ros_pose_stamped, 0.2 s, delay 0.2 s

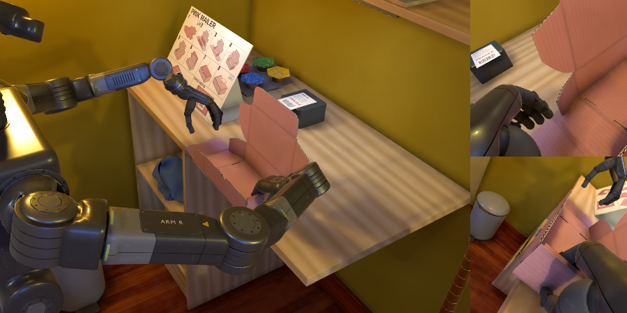R 567 -92 919, 0 13 -99, -6 99 13, 2, tips 18 50 118, 21 68 124, 3 66 125, -13 66 121, -28 84 110. L 585 255 984, -6 -35 -93, -94 33 -6, 60, tips 15 -9 124, 21 -84 126, 4 -84 125, -12 -85 122, -28 -87 110. Base. Camera -66 -849 1797, 47 67 -58, 83 -55 4
right_pose: {position: {x: 0.5674, y: -0.0916, z: 0.9190}, orientation: {x: -0.028, y: 0.997, z: 0.067, w: 0.001}}
right_gripper: {position: 0.0022}
right_thumb: {thumb_x: 0.0177, thumb_y: 0.0497, thumb_z: 0.1184}
right_index: {index_x: 0.0206, index_y: 0.0677, index_z: 0.1240}
right_middle: {middle_x: 0.0031, middle_y: 0.0660, middle_z: 0.1253}
right_ring: {ring_x: -0.0127, ring_y: 0.0661, ring_z: 0.1209}
right_little: {little_x: -0.0275, little_y: 0.0837, little_z: 0.1095}
left_pose: {position: {x: 0.5854, y: 0.2551, z: 0.9843}, orientation: {x: 0.565, y: -0.805, z: 0.128, w: 0.130}}
left_gripper: {position: 0.0599}
left_thumb: {thumb_x: 0.0150, thumb_y: -0.0093, thumb_z: 0.1240}
left_index: {index_x: 0.0211, index_y: -0.0841, index_z: 0.1255}
left_middle: {middle_x: 0.0043, middle_y: -0.0844, middle_z: 0.1248}
left_ring: {ring_x: -0.0124, ring_y: -0.0848, ring_z: 0.1219}
left_little: {little_x: -0.0278, little_y: -0.0865, little_z: 0.1096}
base: {forward: 0.0000, left: 0.0000, turn_left: 0.000}

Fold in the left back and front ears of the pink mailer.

right_pose: {position: {x: 0.5630, y: -0.0925, z: 0.9110}, orientation: {x: -0.033, y: 0.998, z: 0.060, w: -0.003}}
right_gripper: {position: 0.0001}
right_thumb: {thumb_x: 0.0201, thumb_y: 0.0706, thumb_z: 0.1062}
right_index: {index_x: 0.0206, index_y: 0.0532, index_z: 0.1199}
right_middle: {middle_x: 0.0042, middle_y: 0.0521, middle_z: 0.1203}
right_ring: {ring_x: -0.0119, ring_y: 0.0638, ring_z: 0.1203}
right_little: {little_x: -0.0275, little_y: 0.0827, little_z: 0.1095}
left_pose: {position: {x: 0.5851, y: 0.2554, z: 0.9843}, orientation: {x: 0.565, y: -0.805, z: 0.128, w: 0.129}}
left_index: {index_x: 0.0211, index_y: -0.0843, index_z: 0.1255}
left_middle: {middle_x: 0.0044, middle_y: -0.0846, middle_z: 0.1249}
left_ring: {ring_x: -0.0124, ring_y: -0.0850, ring_z: 0.1219}
base: {forward: -0.0002, left: 0.0000, turn_left: 0.000}
